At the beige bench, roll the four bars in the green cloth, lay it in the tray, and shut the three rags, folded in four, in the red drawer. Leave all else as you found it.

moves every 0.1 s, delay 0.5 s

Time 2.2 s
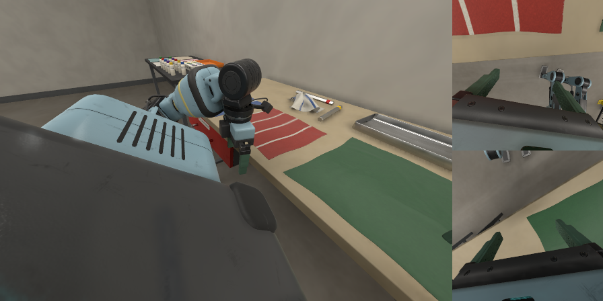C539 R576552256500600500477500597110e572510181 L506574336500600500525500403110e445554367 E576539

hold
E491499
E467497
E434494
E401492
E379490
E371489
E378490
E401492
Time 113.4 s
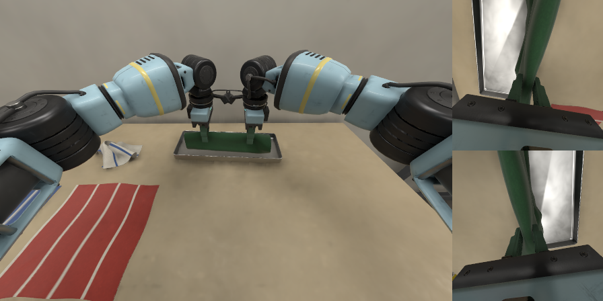C543 R520584354501600500506500600021e573531299 L481584357500600500494500400021e429536300 E500543

B501500500
B502500500
B505499500
B507498500
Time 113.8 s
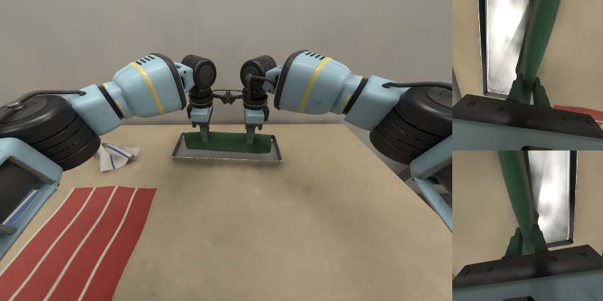C543 R520584354501600500506500600021e573531299 L481584357500600500494500400021e429536300 E500543

B508498500
B509498499
B509498499
B507498500
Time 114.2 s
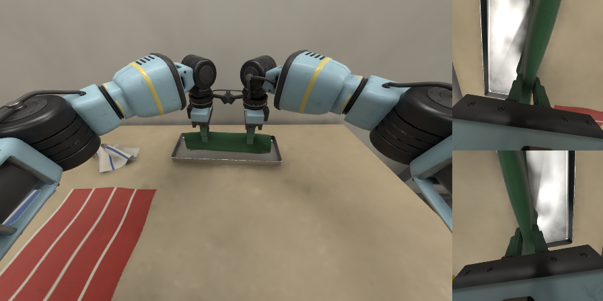C543 R520584354501600500506500600021e574531300 L481584357500600500494500400021e429536300 E500543

B506499500
hold
hold
hold
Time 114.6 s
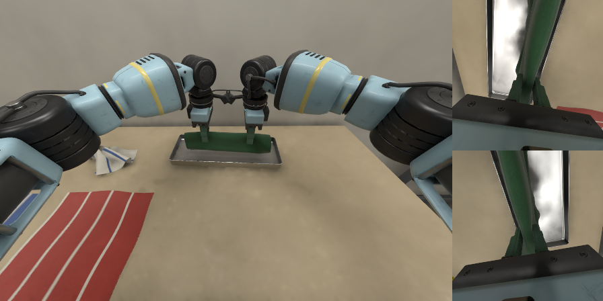C543 R520584354501600500506500600021e574531299 L481584357500600500494500400021e429536300 E500543

hold
hold
hold
R500499500
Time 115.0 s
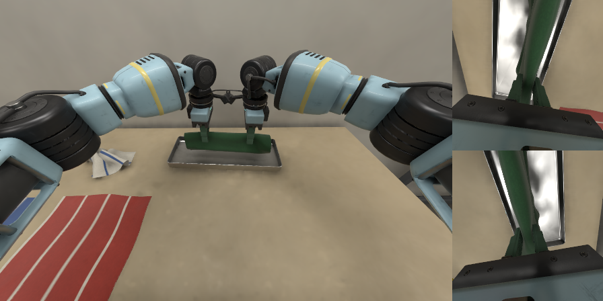C543 R520584354501600500506500600021e573531299 L481584356500600500494500400021e429536299 E500543

hold
hold
hold
hold
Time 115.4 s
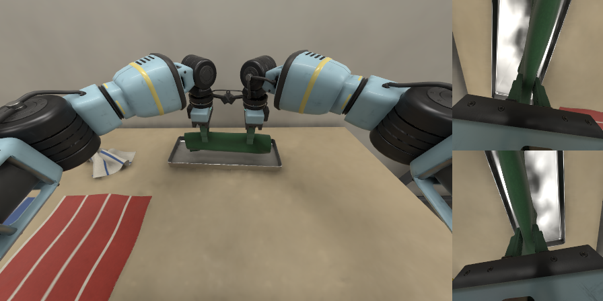C543 R520584354501600500506500600021e573531299 L481584357500600500494500400021e429536299 E500543

hold
hold
hold
hold
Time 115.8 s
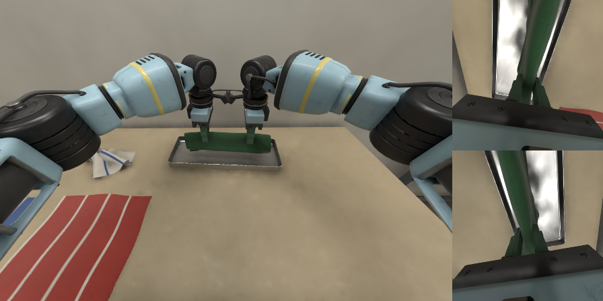C543 R520584354500600500506500600021e573531299 L481584357500600500494500400021e429536300 E500543

hold
R500500498 L500501499
R499503498 L499503498
R499506497 L499506497
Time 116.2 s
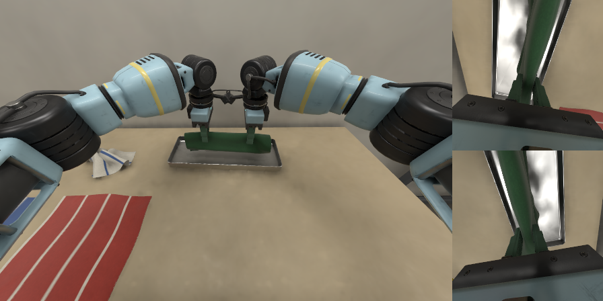C543 R520584354500600500506500600021e573531299 L481584357500600500494500400021e429536300 E500543

R499509497 L499508497
R499510497 L499510497
R499511497 L499511498
R499511500 L500511501
R500511503 L500511503
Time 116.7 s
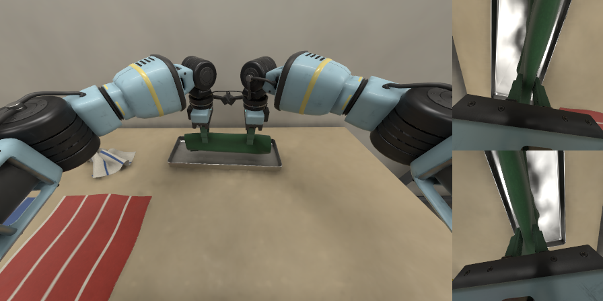C543 R520585354500600500505500600021e574532299 L481585356500600500494500400021e428537300 E500543

R500511504 L500510505
R500510505 L500509506
R500508508 L500508508
R500506510 L500506511
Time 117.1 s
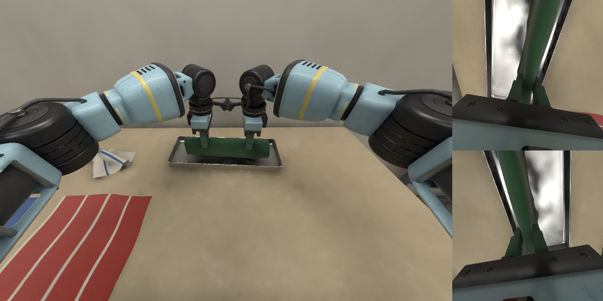C543 R520590353501600500505500600021e574535299 L480590355500600500494500400021e427540300 E500543

R499506510 L500505512
R500506510 L500506511
R500507509 L500507510
R499510509 L500509509
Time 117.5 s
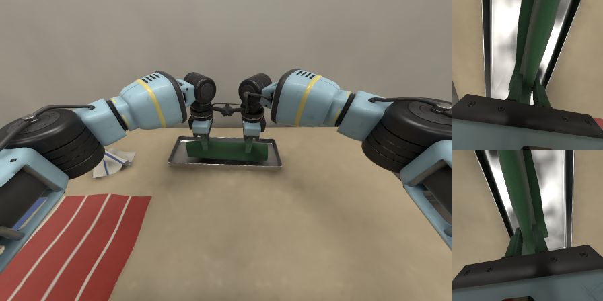C543 R520595355500600500506500600021e572537300 L480595357500600500494500400021e429542300 E500543

R499512509 L500511509
R500513508 L500511509
R500513507 L500511507
R500513506 L500511506
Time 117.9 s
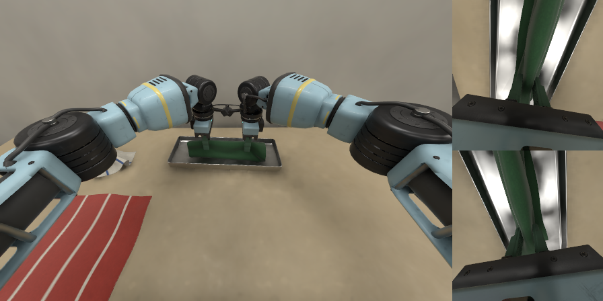C543 R520598360500600500506500600021e567539301 L480598363500600500494500400021e435543301 E500543

hold
hold
hold
hold
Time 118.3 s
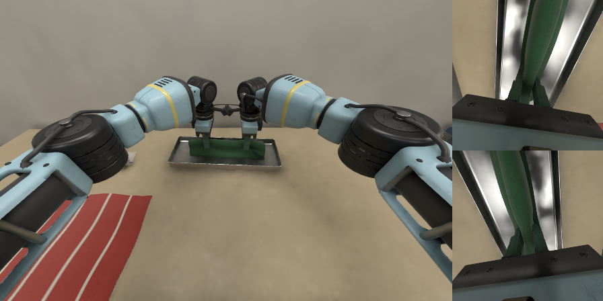C543 R520599364500600500505500600021e563541302 L480599366500600500494500400021e440544301 E500543

hold
hold
hold
hold
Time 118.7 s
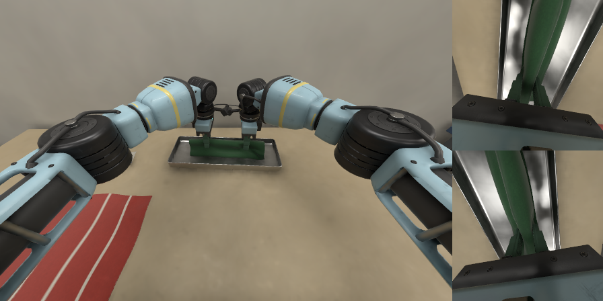C543 R520600365500600501505499600022e563541301 L480600367500600500494500400022e440544301 E500543

hold
hold
hold
hold
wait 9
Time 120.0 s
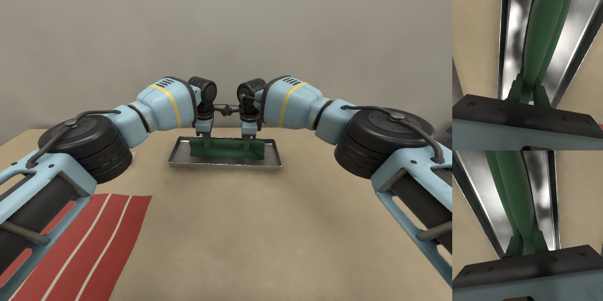C543 R520600365500600501505499600022e563541301 L480600367500600500494500400022e440544301 E500543

hold
hold
hold
hold
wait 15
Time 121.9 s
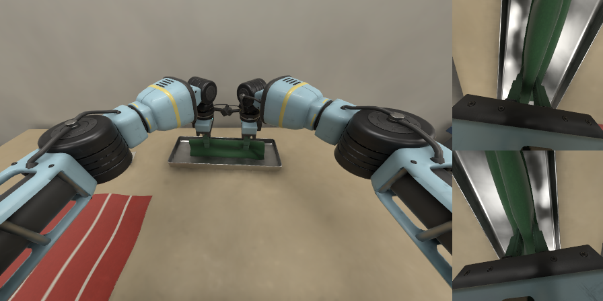C543 R520600365500600501505499600022e563541301 L480600367500600500494500400022e440544301 E500543

hold
hold
hold
hold
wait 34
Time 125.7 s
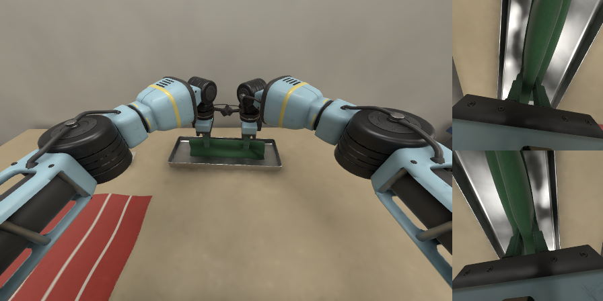C543 R520600365500600501505499600021e563541301 L480600367500600500494500400021e440544301 E500543

R500506500 L500507501
R500504500 L500505501
R500501500 L500503501
R501499500 L500501502
R501498502 L500500504
R500498504 L500499505
R500499506 L500500507
R500500507 L500501508
R500503506 L500503507
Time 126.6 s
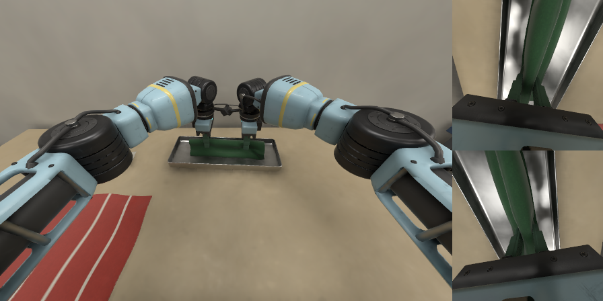C543 R520600364501600500505499600021e563541301 L480599367500600500494500400021e441544300 E500543

R500505504 L500505505
R500506503 L500507503
R500507502 L499508503
R500508501 L500509503
